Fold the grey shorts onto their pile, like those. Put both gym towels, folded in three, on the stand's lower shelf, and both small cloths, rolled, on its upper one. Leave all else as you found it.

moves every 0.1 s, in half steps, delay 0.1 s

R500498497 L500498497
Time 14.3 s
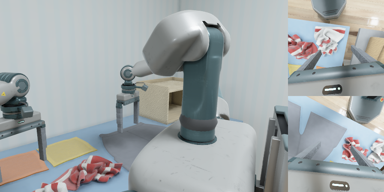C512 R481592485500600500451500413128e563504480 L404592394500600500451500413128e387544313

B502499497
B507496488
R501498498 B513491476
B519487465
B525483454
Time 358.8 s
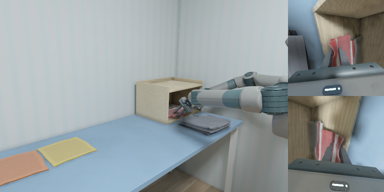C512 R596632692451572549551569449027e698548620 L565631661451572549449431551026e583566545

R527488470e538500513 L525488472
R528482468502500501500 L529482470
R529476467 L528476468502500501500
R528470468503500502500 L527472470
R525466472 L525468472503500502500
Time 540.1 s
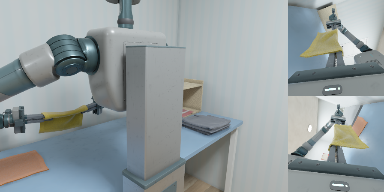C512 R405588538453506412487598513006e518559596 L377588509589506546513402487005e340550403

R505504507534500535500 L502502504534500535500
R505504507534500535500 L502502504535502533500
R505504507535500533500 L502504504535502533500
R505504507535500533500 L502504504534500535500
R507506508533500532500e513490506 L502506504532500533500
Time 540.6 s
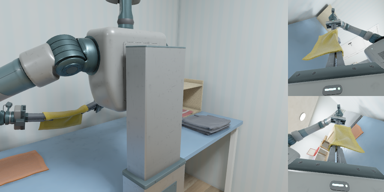C512 R406588540451515414465587536006e521558596 L377588511586515548535413465005e340549401

R506506505532500533500 L502504504532500533500
R505506507534498535500 L502506504534500535500
R505506507535498533500 L502506504534500535500
R505506509535500533500 L503506505535500533500
R507506508532500531500 L503506505532500531500
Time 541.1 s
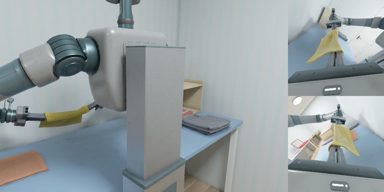C512 R406590541447523419447565554006e525557597 L377590512582523553553434447005e340549397

R506506505523500523500 L502502504523500523500
hold
hold
L500500497503500502500
hold
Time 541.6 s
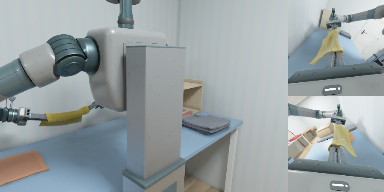C512 R406591542443526422439552561006e528557596 L378591513579526556560448440005e341550395

hold
hold
hold
R503502502513500510500 L502500501510500510500
R503504505522500520500 L502502504521500522500e501498493
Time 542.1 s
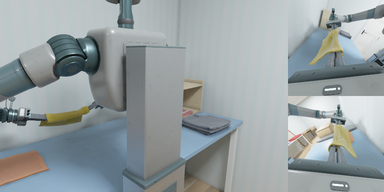C512 R406591542443526422439551561006e528557596 L377591513578526556561448439005e341550394

R505506507530500529500 L502504504530500529500
R507506508532500531500 L502504504532500533500
R507506508533500532500 L503504505532500533500
R504506508533500532500 L502506507532500533500
R504508508533500532500 L502506507532500533500
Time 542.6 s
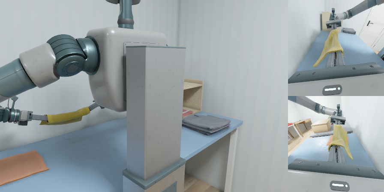C512 R406592543438530428432525569006e532558596 L378592514573530562568475432005e342550391

R504508508533500532500 L501508506532500533500
R505508509533500532500 L501506506532500533500
R505506509535498530500 L501506506531500532500
R504506508535498530500 L502506507529500534500
R504506508533500529500 L502506507529500534500
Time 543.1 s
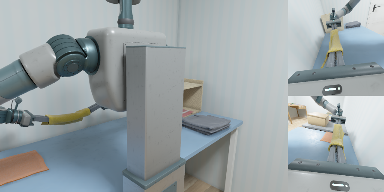C512 R407594545431531435430493571006e537560594 L378594516566531569570506429005e345552388

R504506508533500529500e520508491 L502506507531502535500
R505506509533500529500e520508491 L502506507531502535500
R505506509535498530500 L502506507531502535500
R504506508535498530500 L502506504529500534500
R503506505535498530500 L502506504529500534500e514514488
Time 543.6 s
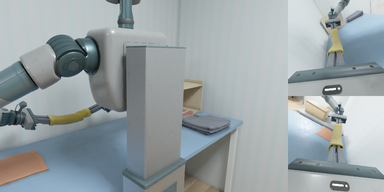C512 R407595547425531441434462565006e541562592 L378595518559531575564538433005e347556385

R503506505533500529500 L502504504529500534500
R503506505534498527500 L502506504528502535500
R503504505534498527500 L502506504528502535500
R503504505537498527500 L502504504528502535500
R503504505536498526500 L502504504528502535500
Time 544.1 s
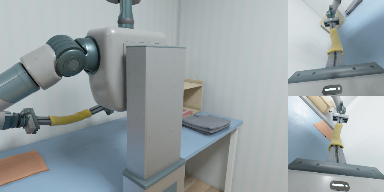C512 R407597548420529448444435551006e545565588 L378597519553529580552564443005e351559382

R503504505536498526500 L502504504527504537500
R505504504536496526500 L503504502527504537500
R503504502537496527500 L502504501527504537500
R503504502534496525500 L502504501524504534500
R503502502525498517500 L502502501517502524500
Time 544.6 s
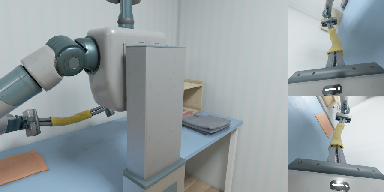C512 R407598549416526453457415531006e548570584 L379598520548526584531585456005e355564380

L500500500509502515500
hold
hold
R501498498502500501500 L501498498
hold
hold
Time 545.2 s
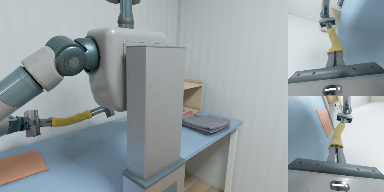C512 R407598549415525454462411523006e549571582 L379598520547525585523589461005e357566380

R503498500
hold
R507504501492500494500 L504502498495498491500
R513510500480502487500 L510508497487496482500
R517514501471504479500 L514514498480496471500
R518516499466504475500 L516518500475496467500
R520518501466504473500 L518520499472496465500
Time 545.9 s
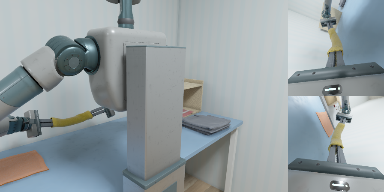C512 R408600549416526453457415531006e550571582 L380599520548526584531584456005e356566381

R519520502464504471500e498484516 L518520499472496465500
R519520502464504471500e496484515 L518520499472496465500
R517520501463504473500e496488512 L517520498472496465500
R518518499464502474500e494492508 L517520498472498465500
R518520499466502473500e492494507 L515520497472498465500
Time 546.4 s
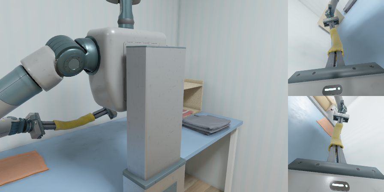C512 R412604549420529448443436552006e550568584 L383604521552529580552564443005e354565384

R517520498466502473500e489496507 L515520497472498465500
R516520500464502471500 L515520497472498465500
R517522498464502471500 L515522497472498465500e488498528
R517520498464500471500 L515522497472500465500
R516520500466500473500 L515522497470500463500
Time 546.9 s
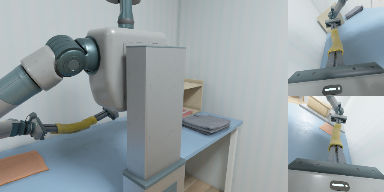C512 R415609549425530441434464566006e548567586 L386609521559530575565536434005e352564388

R516522500466500473500 L515522497470500463500
R517524498464500471500 L514522498472500465500
R517524498464500471500 L515522497471500466500
R517522498465500470500 L515522497471500466500
R514522498467498471500 L512522497471502466500
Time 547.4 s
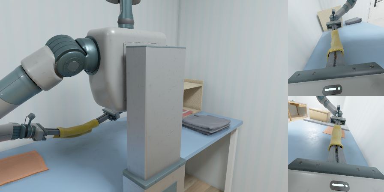C512 R418614549431529434430495571006e545568586 L389614520567529569571504429005e351566394

R511516499475498477500 L511518496478502473500
R507510498
R506502499494500495500
hold
hold
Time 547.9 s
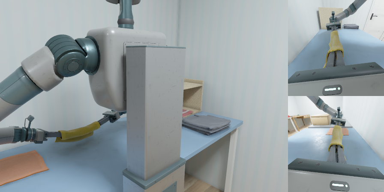C512 R420617549435527428430516569006e542569586 L391617520572526564569483430005e351567398

hold
hold
hold
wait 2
R501512498 L501510498
R502524501499500502500 L500522500
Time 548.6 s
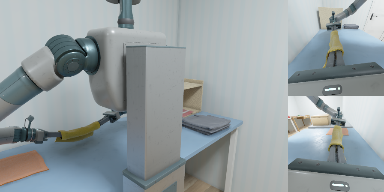C512 R420617549435527429430516569006e542569586 L391617520572526564569483430005e351567398

R500532503 L499530502500500497500
R498530506497500500500 L498530503
R493526509497500500500 L493528509502500497500
R489522514497500500500 L486522514
R481520521498500503500 L480520522502500497500
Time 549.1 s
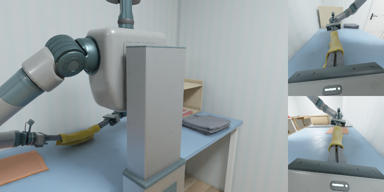C512 R419623550435525428430517569006e540572584 L391623521572525564569483429005e353571401

R476518527 L474518526
R473516530 L473516527501500498500
R475516528500500503500 L473514527503498500500
R478514528502500504500 L476514527504498501500
R478514528503502505500 L476514527506498502500
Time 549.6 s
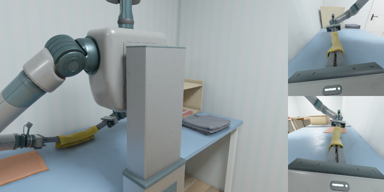C512 R414627555435523428429516569006e533576582 L386627527573523565568483429005e355574408

R478514528503502505500 L476514527506500505500
R476514527503502505500 L474514526506500505500
R476512527505500507500 L474514526506500505500
R476510527507500508500 L476512524508498506500
R477510525508502509500 L476510524508498509500
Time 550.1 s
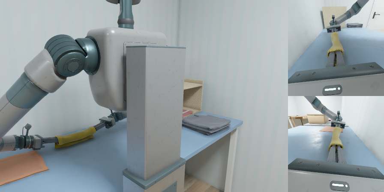C512 R410630561434522429429512570006e526578581 L381630532572522566569487429005e357577416

R478512524511502509500 L477510523510498510500
R478510524511502509500 L477508523510498510500
R481510523513502510500 L480508522510498510500
R486506517 L485506516
L492502507503500505500
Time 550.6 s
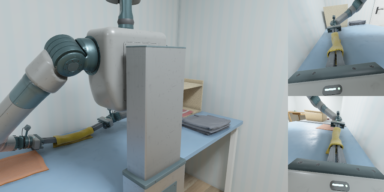C512 R404633566432522431429503571006e519579580 L376632538570522568570497429005e358579422

hold
hold
L500498497
hold
R503498500506500505500 L500498497503500502500
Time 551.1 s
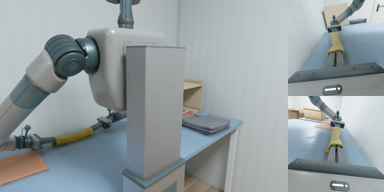C512 R403633568431522431430500571006e518580580 L374633539569522568570499429005e358579423

R503498500517500511500 L501498498505498507500
R504498498527502514500e525496504 L502500497507498511500
R504498495533502519500 L502500497508498512500
R505500494536502519500 L502500497508498512500
R505502494536500519500 L502502497508500512500
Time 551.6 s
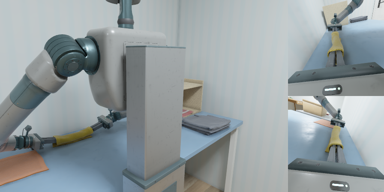C512 R403633567428526435431484570006e522579580 L375633539568523570571506430005e359579421

R505500497536500519500 L502502497508500512500e498498493
R502500497535500520500 L502500497508500512500
R502500497535500520500 L504500495508498512500
R504500498535498520500 L502500497508498512500
R505500497536498519500 L504500495510500513500
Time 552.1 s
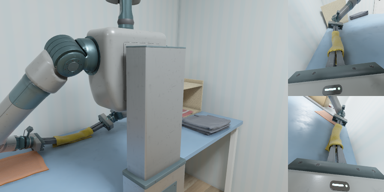C512 R404634567424532443435457563006e529580579 L375634538565525572570515431005e358579419

R504500495536496519500 L502500497509500515500
R502498497530498517500
L502500497
L501500498503500502500
hold
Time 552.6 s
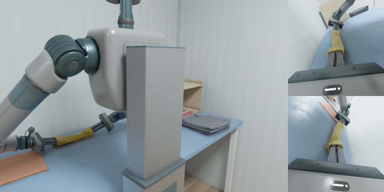C512 R404634566422534448440439551006e533581578 L375634538563526573569523432005e359580417

hold
hold
L500496497500500500510
L498496496499500502507
L498496493
